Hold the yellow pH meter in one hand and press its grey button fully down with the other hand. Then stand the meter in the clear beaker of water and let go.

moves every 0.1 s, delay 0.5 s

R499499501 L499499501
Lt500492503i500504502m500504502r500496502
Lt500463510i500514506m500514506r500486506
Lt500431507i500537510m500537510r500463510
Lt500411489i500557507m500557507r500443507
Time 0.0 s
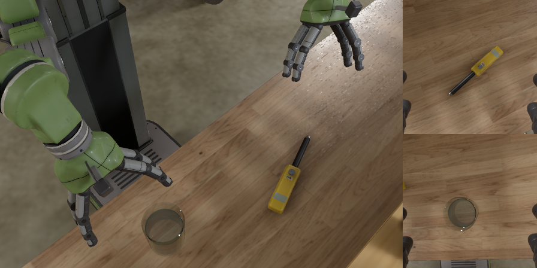C555 R467644317533593485423517439126t518426647i518574647m482574647r482426647e420632382 L562644392507585448405490470126t518574647i518426647m482426647r482574647e509638462

Lt500425476i500544504m500544504r500456504
Lt500458479
Li500513499
Lt499487490i500520498m500508498r500492498
Lt495495495i500528489m500513490r500487490
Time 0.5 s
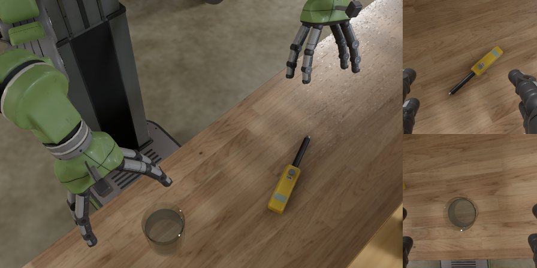C555 R467644317533593485422517439126t518426647i518574647m482574647r482426647e420632382 L562644392507585448405490470080t518536657i518440653m482440653r482560653e509638462

Lt488510500i500525473m500509473r500491473
Lt484520501i500517457m500501459r500499459
Lt487521502i500512458m500496465r500504465
Lt495511500m500495477r500505477
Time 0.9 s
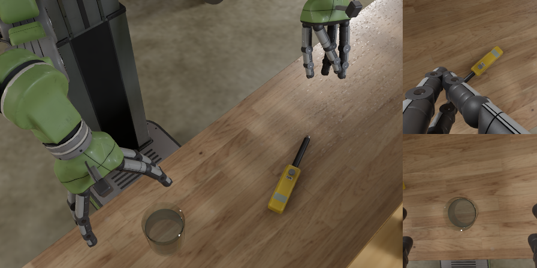C555 R467644317533593485422517439126t518426647i518574647m482574647r482426647e420632382 L562644392507585448405490470000t518477644i518468658m482483657r482517657e509638462

Lt498505500m500499490r500501490
Li500499497m500497496r500503496
Lt499501500m500498498r500502498
R508502505500501500500t500506500i500494500m500494500r500506500 L497502500499501499500t500499500i500501499
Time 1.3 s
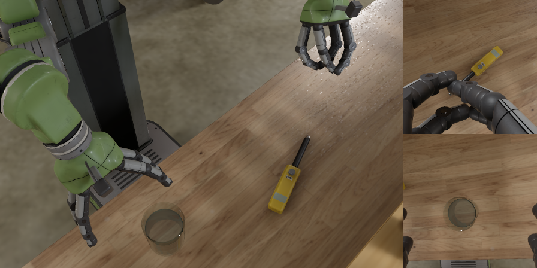C555 R467644317533593485422517439126t518426647i518574647m482574647r482426647e420632382 L562644392507585448405490470000t506488645i518486637m482494632r482506632e509638462

R522507511501503500500t500512500i500489500m500489500r500511500 L494505497497504498500i500501499
R534512517502505500500t500511500i500489500m500489500r500511500e515507506 L492508495496506498500t500500501
R541514520503507500500t500509499i500490499m500490499r500510499 L492508495495507498500t500499501i500501499
R545515522504508499500t500506500i500489500m500489500r500511500 L491508496494507497500t500500501
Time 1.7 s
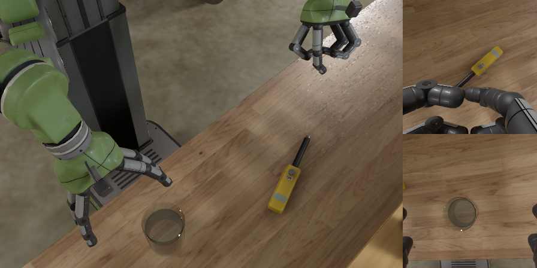C555 R467644317533593485422517439126t518426647i518574647m482574647r482426647e420632382 L562644392507585448405490470000t500501646i518487610m482490609r482510609e509638462

R546515522504510499500t500505500i500489500m500489500r500511500e522508504 L491508496493508496500e496508503
R545516522505511499500t500505500i500488500m500488500r500512500 L490509495493508496500
R545517522506512499500t500507500i500490500m500490500r500510500 L490508495493508496500
R544518522506513499500t500508500i500496500m500496500r500504500 L491508496493508495500
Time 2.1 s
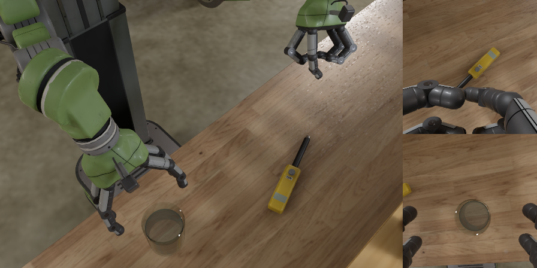C555 R477648322531594486419518444108t518438647i518562647m482562647r482438647e424634384 L559646390506583444403491476000t500500646i518488609m482489608r482511608e507641463

R543517521506514500500t500508500i500497500m500497500r500503500 L492508495493508495500
R541517520506515500500t500498500i500497500m500497500r500503500 L492508495492508496500
R539516518506516499500t500506500i500483498m500483498r500517498 L491507496492507496500
R537516517506517499500t500501500i500499500m500499500r500501500 L491507496493507495500
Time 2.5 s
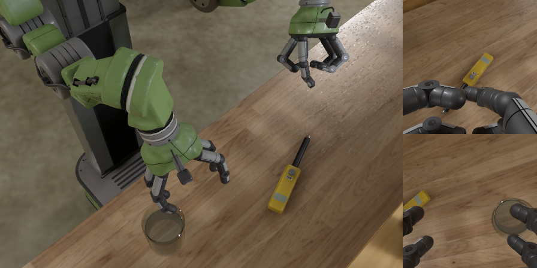C555 R497655331529595488412522458086t518446647i518548647m482548647r482452647e433637386 L556650388504577436401495488000t500500647i518489608m482489608r482511608e504646465

R534515516506517500500t500505500 L491508496493507494500
R530515514506517500500 L491508495492507494500
R527515512506517500500 L491508495492507495500
R525515511506518500500 L490507494493507495500
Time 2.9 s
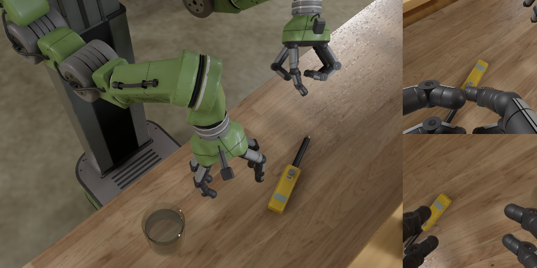C555 R517664340526596491404524483072t518452647i518540646m482540646r482460646e447640387 L552654385501569427400502500000t500500647i518489608m482489608r482511608e500654469

R523515510506518500500 L490508495493506495500
R519514508506517500500 L491508495494505495500
R514514507506516500500 L491508495494505495500
R510512504505514500500 L491507495495504496500
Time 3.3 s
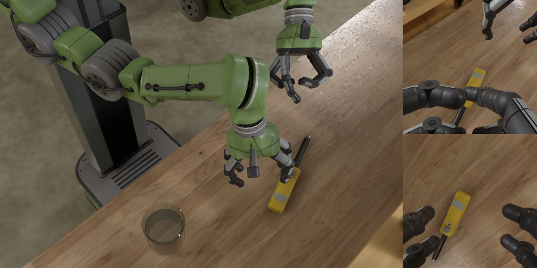C555 R530670345523597493403523506070t518456647i518542647m482542647r482458647e454640387 L549657383499562421401510509000t500500647i518489608m482489608r482511608e497658471

R506510502503512501500 L492506496496503497500
R502506501502508500500e504497499 L494504497497502498500e499509500
L496502499
R498500500
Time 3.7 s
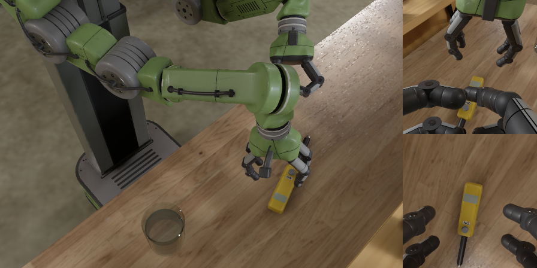C555 R540677350520598497408520535070t518457647i518543647m482543647r482457647e462638388 L545661380496554416403519517000t500500647i518489608m482489608r482511608e493663474

hold
hold
L499499500
hold
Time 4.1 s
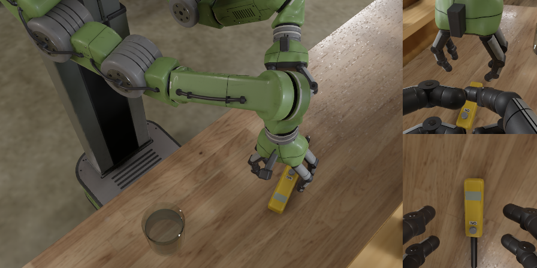C555 R542681350518598498413517546070t518457647i518543647m482543647r482457647e464637387 L543663378495550414404523519000t500500647i518489608m482489608r482511608e492666475

R497499501 L498498500
hold
L497499500
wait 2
R501511502t500503500i500497500m500497500r500503500
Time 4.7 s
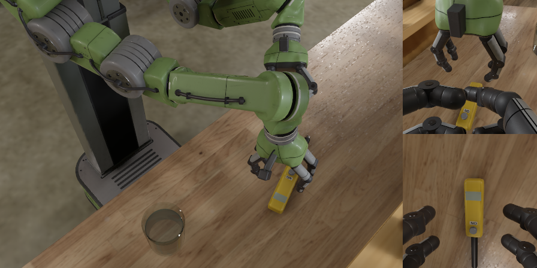C555 R542681350519598498413518546070t518457647i518543647m482543647r482457647e464637387 L543663378495550414404523519000t500500647i518489608m482489608r482511608e492667475

R503523505t500509500i500495500m500495500r500505500
R505533506t500505500
R506536506t500505500i500495500m500495500r500505500
R505536505t500504500i500495500m500495500r500505500
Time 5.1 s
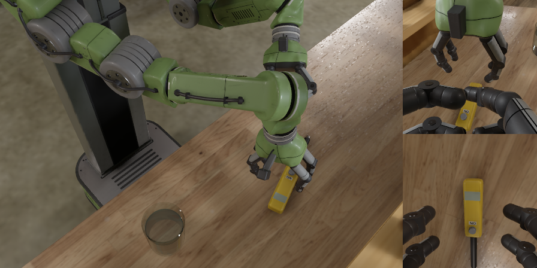C555 R542681350519598498413518546070t518457647i518543647m482543647r482457647e464638388 L543662378495550414404523519000t500500647i518489608m482489608r482511608e492667475

R504534503500501500500t500501500i500499500m500499500r500501500
R503529501t500507498i500490498m500490498r500510498
R503524500t500501500i500498500m500498500r500502500
R502517500t500506499i500492499m500492499r500508499
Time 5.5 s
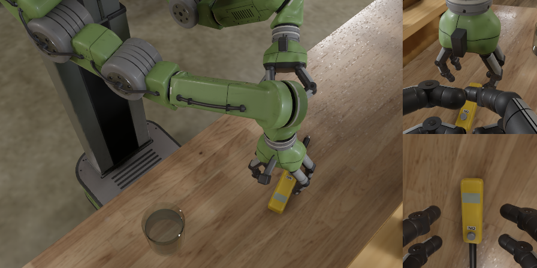C555 R543689352519598498413517546060t518463647i518539647m482539647r482461647e464641388 L543662378495550414404523519000t500500647i518489608m482489608r482511608e492667475

R501511500t500498501i500502501m500502501r500498501
R499506500
Ri500504501
Ri500504501
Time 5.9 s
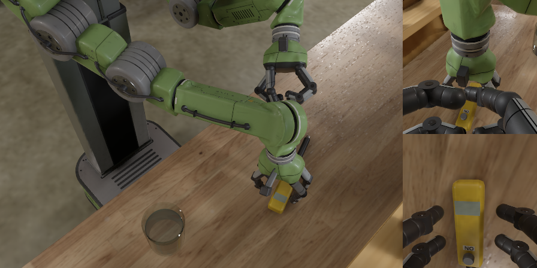C555 R546705353518598498413516547047t518469646i518532646m482532646r482468646e466643389 L543662378495550414404523519000t500500647i518489608m482489608r482511608e492667475

R498502501i500505501
Rt500504500i500499501m500497500r500503500
R498501501t500506500i500497501m500495500r500505500
R497500501t500506500i500496501m500495500r500505500
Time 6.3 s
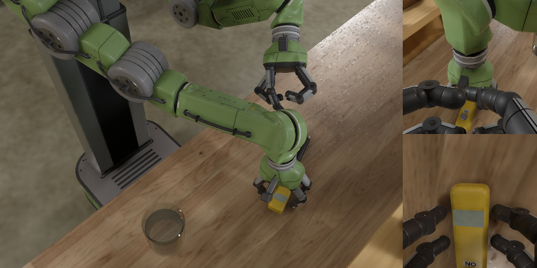C555 R547709353518598498413517547046t518468647i518530646m482532647r482468647e466642389 L543662378495550414404523519000t500500647i518489608m482489608r482511608e492667475

Rt500506500i500496501m500494500r500506500
Rt500506500i500495500m500495500r500506500
Rt500501500i500499500m500495500r500506500
Rt500507498i500491498m500491498r500509498
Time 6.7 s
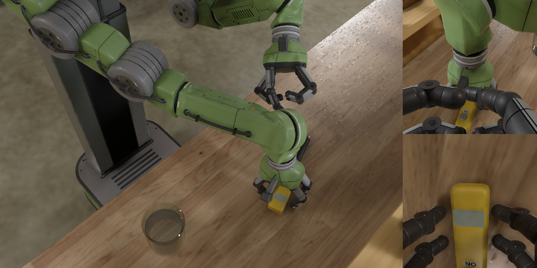C555 R547709353518598498413517547045t518469647i518530646m482531647r482469647e466642389 L543662378495550414404523519000t500500647i518489608m482489608r482511608e492667475

Rt500518493i500474491m500474490r500525490
Rt500529487i500460481m500461480r500539480
Rt500531485i500457478m500457477r500542477
Ri500458478r500541478
R498497500t500529486r500540479 L497499502
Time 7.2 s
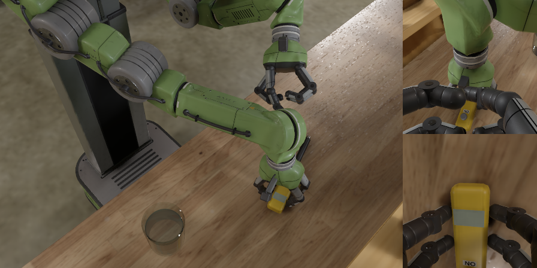C555 R547709353518598498413517547036t518475647i518527647m482526647r482474647e466643389 L543662378495550414404523519000t500500647i518489608m482489608r482511608e492667475

R497487500 L487497509
R495474499499499499500 L475494517
R490465497495496497500 L464492523500501499500
R484463496491493495500 L458492523
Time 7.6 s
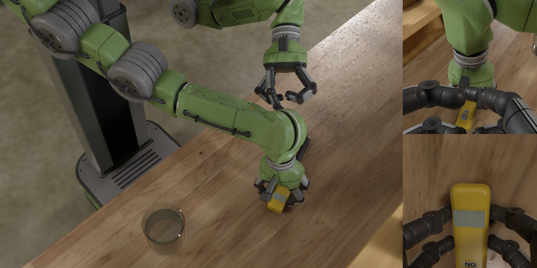C555 R547709353518598498413517547032t518478646i518525646m482525646r482477646e466643389 L543662378495550414404523519000t500500647i518489608m482489608r482511608e492667475

R479463495488491494500 L460498508
R475464492487490494500 L469504488
R472467489487490494500e475520507 L488510469e499501499
R471469488488491495500 L506513459
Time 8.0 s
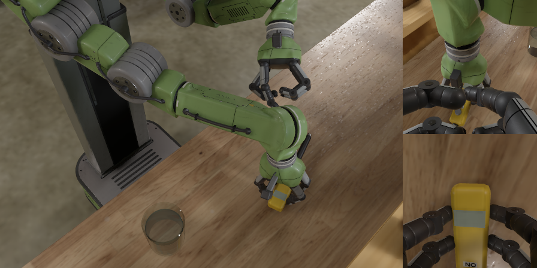C555 R546702352519598497413518546032t518478646i518525646m482525646r482477646e463645390 L537661383495550414404523518000t500500647i518489608m482489608r482511608e484668480

R473474489491493497500 L515514459
R477478491494495499500 L515512464
R486487495496498500500 L511510473
R494494499 L506507480
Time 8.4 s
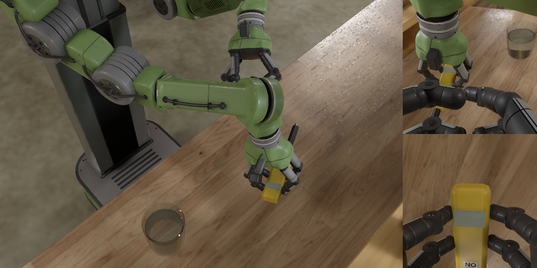C555 R539689350528595485411531532032t518478646i518525646m482525646r482477646e455651393 L523661385495550414405524519000t500500647i518489608m482489608r482511608e478668485

R498498501500500500500 L503503490
L501501497
hold
hold
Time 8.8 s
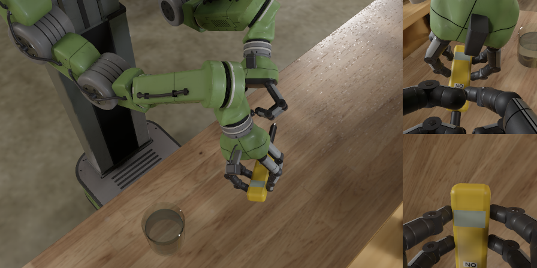C555 R527677345536590475410540517032t518478646i518525646m482525646r482477646e446657395 L528667367494551414405523520000t500500647i518489608m482489608r482511608e487667474

hold
R499499501
hold
L499499502
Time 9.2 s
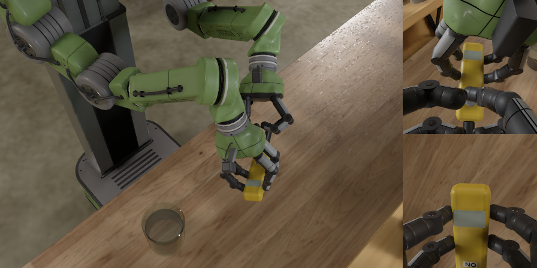C555 R527676345536590474410540517032t518478646i518525646m482525646r482477646e446657395 L529668363495550414405523520000t500500647i518489608m482489608r482511608e488667472

R500499501
hold
R499499501
hold
L499503499499500499500
L500510498499500497500
L501514497499500496500
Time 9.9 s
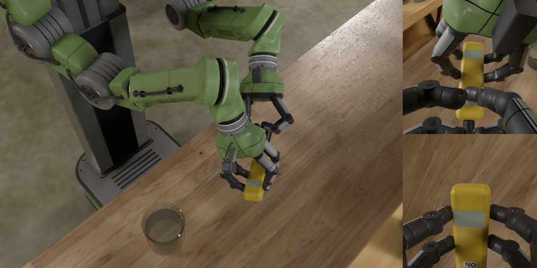C555 R527676345536590475410540517032t518478646i518525646m482525646r482477646e446656395 L529669363495550414405523519000t500500647i518489608m482489608r482511608e488667472

L501515496
L501512496
L501510498
L501507499
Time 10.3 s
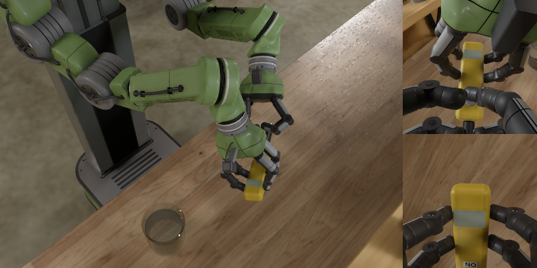C555 R527676345536590475410540517032t518478646i518525646m482525646r482477646e446656395 L530670362495550413405524519000t500500647i518489608m482489608r482511608e487667472

hold
L500503500t499501500
hold
hold
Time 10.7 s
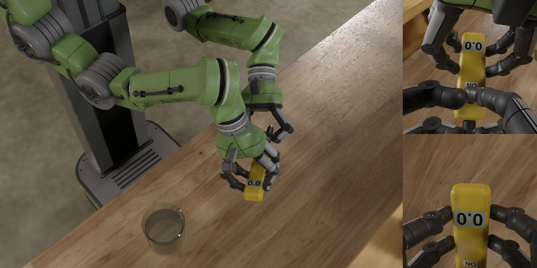C555 R527677345535590474410540517032t518478646i518525646m482525646r482477646e446656395 L530675361497549413406527519000t501500647i518489608m482489608r482511608e487669473

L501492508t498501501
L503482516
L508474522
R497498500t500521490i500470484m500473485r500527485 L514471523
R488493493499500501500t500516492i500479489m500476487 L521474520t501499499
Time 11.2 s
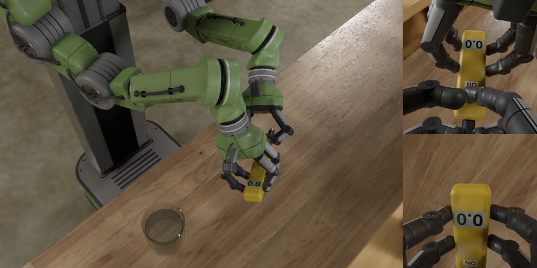C555 R527677345535590473410540517032t519478646i518525646m482524647r482477646e446657396 L531676360497549413406527519000t501499646i518489608m482489608r482511608e487669473

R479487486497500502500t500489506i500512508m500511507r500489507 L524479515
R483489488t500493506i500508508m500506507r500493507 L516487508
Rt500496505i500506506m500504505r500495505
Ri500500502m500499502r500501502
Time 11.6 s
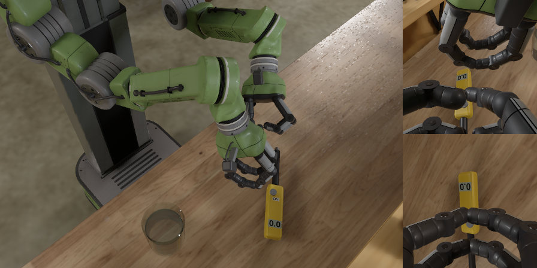C555 R527676345536590474410540517000t518494640i518503638m482505639r482495639e446656395 L533669367497549413406527519000t499501647i518489608m482489608r482511608e488667475

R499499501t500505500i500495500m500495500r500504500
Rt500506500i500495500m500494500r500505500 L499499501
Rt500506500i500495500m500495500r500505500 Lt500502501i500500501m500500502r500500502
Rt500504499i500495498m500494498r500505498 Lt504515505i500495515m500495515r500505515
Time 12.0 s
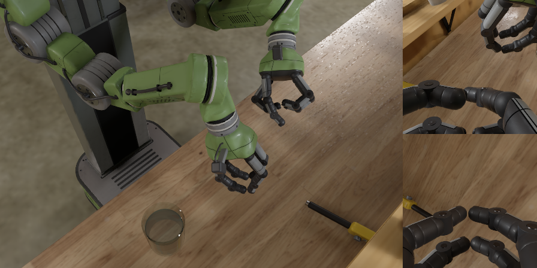C555 R521673341534590472409540515006t518488645i518509644m482510645r482490645e444656394 L541662372497549413406527519000t500499646i518489608m482489608r482511608e491665473

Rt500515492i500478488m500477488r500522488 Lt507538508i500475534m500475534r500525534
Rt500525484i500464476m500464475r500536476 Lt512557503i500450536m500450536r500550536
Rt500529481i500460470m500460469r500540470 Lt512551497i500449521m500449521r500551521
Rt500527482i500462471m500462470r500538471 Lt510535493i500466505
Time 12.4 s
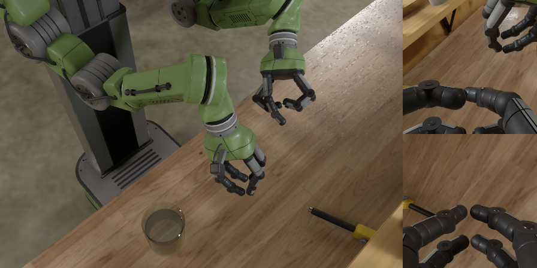C555 R521673341534590472409539516000t518491647i518508647m482507647r482492647e444656394 L541661372497549413406527519000t500499646i518489608m482489608r482511608e491665473

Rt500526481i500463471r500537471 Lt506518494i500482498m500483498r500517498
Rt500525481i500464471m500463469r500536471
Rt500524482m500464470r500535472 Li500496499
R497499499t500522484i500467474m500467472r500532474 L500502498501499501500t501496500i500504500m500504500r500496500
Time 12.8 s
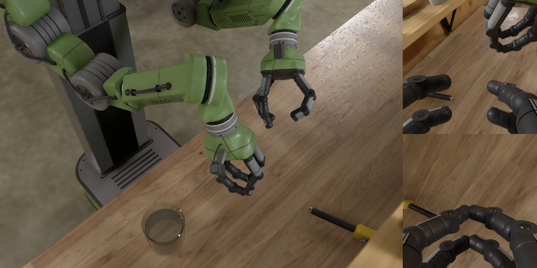C555 R521673341534590472409539516000t519495646i518505646m482504646r482495646e444656394 L541661372497549413406527519080t510548654i518452647m482452647r482548647e491665473

R494499493502498502500t500504494i500488490m500487488r500513489 L505508489503495503500t501490500i500510500m500510500r500490500
R490499487504497503500t500475501i500523502m500522501r500478501 L509514481505491505500t500487500i500511500m500511500r500489500
R489498484505496504500t500464503i500544504m500543503r500458503 L511517477506487506500t500490499i500510499m500511499r500489499
R488499484506495505500t500464503i500543505m500542504r500459504 L510517477507485507500t500494500i500510500m500511500r500489500
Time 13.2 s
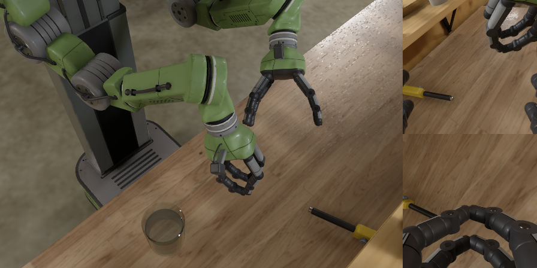C555 R521673341534590472409539516000t519495645i518504645m482504646r482495645e444656394 L541661372497549413406527519126t518573647i518427647m482428647r482572647e491665473

R488498484506495505500i500525501m500526501r500475501 L509516479507483507500t500496500i500511500m500511500r500489500
R488498485507495505500t500494499m500508499r500492499 L508514481507482507500t500495500i500511500m500512500r500488500
R488498486507494505500i500501499 L507513484506482506500t500494500i500511500m500511500r500489500
R489498486506494505500t500501500m500499500r500501500 L507511485506483506500t500492500i500511500m500512500r500489500
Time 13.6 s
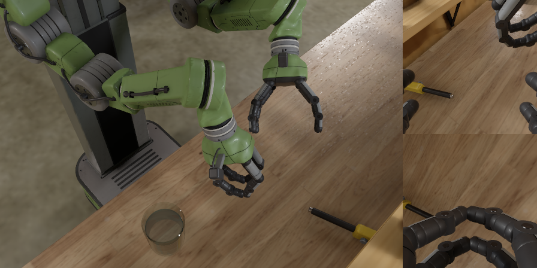C555 R518673337532592476408536514015t519481645i518512644m482513644r482487644e444653390 L544666367501554416403521512108t518562647i518437647m482438647r482562647e494664469

R490498487505495505500t500501500i500499499m500499500 L507511486505482506500t500491500i500511500m500512500r500488500
R490498488505496504500m500498500 L507510487505481506500t500491500i500512500m500512500r500488500
R490499488504497503500t500501500i500499500r500501500 L506510489505481505500t500491500i500512500m500511500r500488500
R492498490503498502500r500501500 L505509489504482504500t500492500i500505500m500505500r500495500
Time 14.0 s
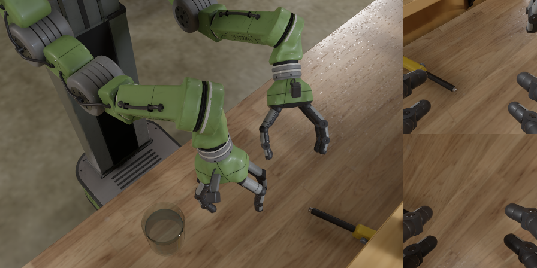C555 R514672330526596488404528510076t519454646i518546648m482546647r482454647e445646383 L549673358514563424401510490088t518555647i518451647m482452647r482548647e495661462

R495498495i500499500m500499500 L505509490503482504500t500489500i500506500m500504500r500496500
Rt500501501r500501500 L505508491503481504500i500502500
Ri500499500m500498500r500502500 L505508491503480503500t500492498i500516496m500516496r500484496
Rt500501500 L504509492502481503500t500498500i500502500m500501500r500499500
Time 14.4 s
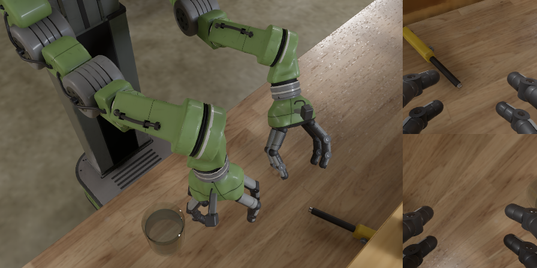C555 R510672326521598496402521505074t519455646i518545647m482545647r482455647e446641378 L552678353525570433405504469067t518545647i518462647m482464647r482536647e496659456

Rm500499500 L505508492502481502500t500494499i500506499m500505499r500495499
L505508493502481502500t500498500i500494501m500494501r500506501
L504507494501482501500
L504507495501483500500t500501501
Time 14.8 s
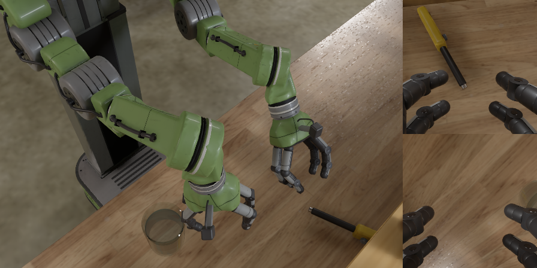C555 R508672323519598499402519504072t519456646i518544647m482544647r482455647e446639375 L555682348537575445417500444047t518533647i518470647m482471647r482529647e496655449

L503506497500486500500
L502504498500490500500
L501502500500495500500
hold
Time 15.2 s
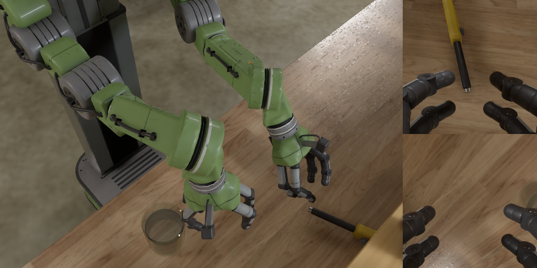C555 R508672323519598499402519504071t519457646i518543647m482543647r482457647e446639375 L558687345547578460436500424035t518527646i518476646m482477646r482524646e497651440

hold
hold
hold
L505508498t500496500i500503501m500503501r500497501
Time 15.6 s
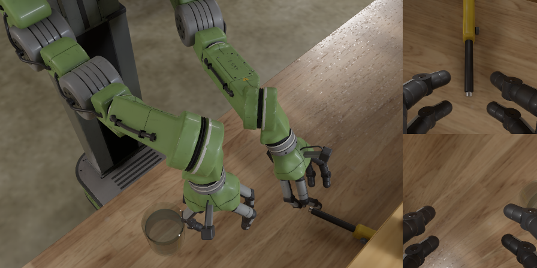C555 R508672323519598499402519504071t519457646i518543647m482543647r482457647e446639375 L560690343554579472454500411040t518528647i518472646m482473646r482527646e497647433

L511518495t500495500i500504501m500504501r500496501
L515524494i500505500m500504500r500496500
L516524494t500494499i500509498m500509498r500491498
L514521494499501500500t500499500i500502500m500501500r500499500
L511517495
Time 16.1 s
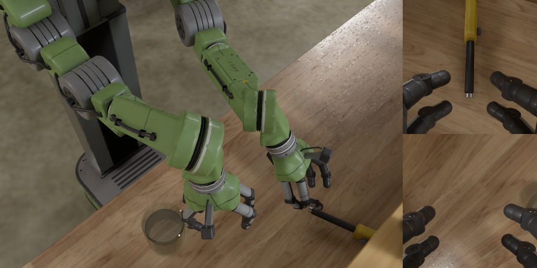C555 R508672323519598499402519504071t519457646i518543647m482543647r482457647e446639375 L561691343555579472454500411039t518527647i518472646m482473646r482527646e497647432

L509513497
L507509499t500501500
L503504500i500499500
hold
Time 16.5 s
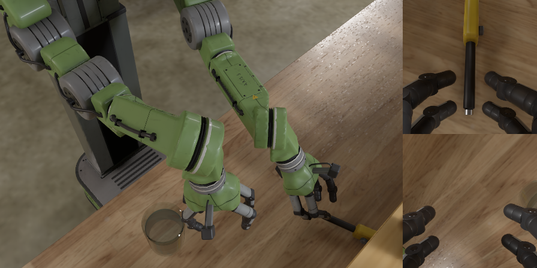C555 R508672323519598499402519504071t519457646i518543647m482543647r482457647e446639375 L566700340554579472454500411026t518521646i518479646m482480646r482520646e500645429

hold
hold
Lt500495500i500506500m500505500r500495500
L500499502
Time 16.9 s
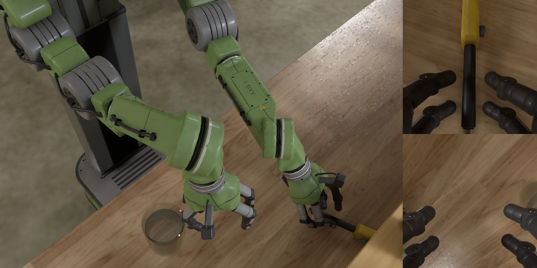C555 R508672323519598499402519504071t519457646i518543647m482543647r482457647e446639375 L570706338554579471453500412029t518523647i518478647m482477647r482523647e504643426

Lt500495500i500506500m500506500r500494500
Lt500495500i500506500m500506500r500494500
Lt500495500i500506500m500506500r500494500
Lt500495500i500506500m500506500r500494500
Lt500499500i500502499m500502499r500498499
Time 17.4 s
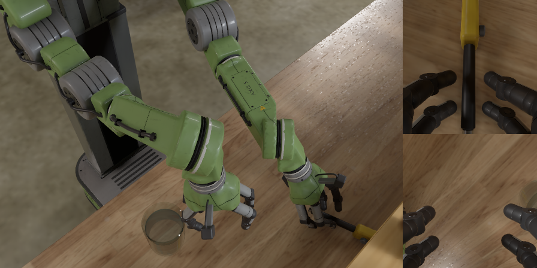C555 R508672323519598499402519504071t519457646i518543647m482543647r482457647e446639375 L570706338554579471453500412022t518519647i518481647m482481647r482520647e504643426

Lt500495497i500509495m500511495r500489495
Lt500488494i500518491m500520490r500480490
Lt500483491i500524486m500528484r500471484
Lt500483491i500524486m500533481r500467481
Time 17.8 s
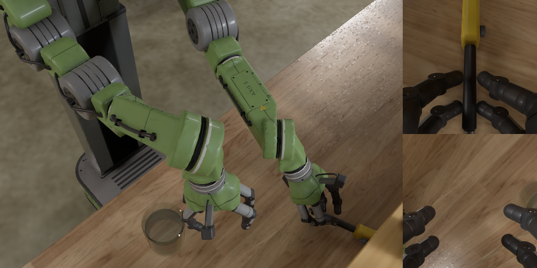C555 R508672323519598499402519504071t519457646i518543647m482543647r482457647e446639375 L570706338554579471453500412009t518513647i518488647m482486647r482514647e504643426

Lt500489495i500515492m500525488r500475488
Lt500497498i500505497m500516493r500484493
Lt500504501i500495502m500506498r500494498
Lt500505502i500493503m500504499r500496499
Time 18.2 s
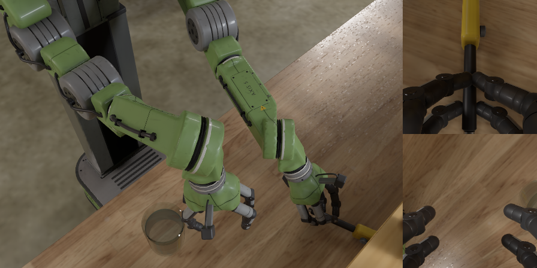C555 R508672323519598499402519504071t519457646i518543647m482543647r482457647e446639375 L570706338554579471453500412000t518507644i518497643m482487646r482513646e504643426

Lt500504501i500494502
Lt500493496i500510495m500518492r500482492
Lt500481490i500526484m500532482r500468482
Lt500477487i500532478m500540474r500460474
Lt500482490i500525483m500536477r500464477
Lt500490494i500516491m500528485r500472485
Lt500496497i500507496m500519491r500481491
